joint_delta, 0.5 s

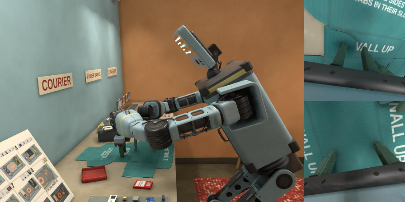R joints 99 26 -76 100 78 -77 -20, 494 -19 17, 0 35 -94, 100 -1 0, 90. L joints 104 20 -74 75 81 -84 52, 595 66 27, 1 -25 -97, 0 -97 25, 35. Torso joints 363. Base. Camera 292 1267 494, 12 -98 -16, -99 -11 -4

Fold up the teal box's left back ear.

R491497491492490508495499 L539501499510510449517499 B500500500
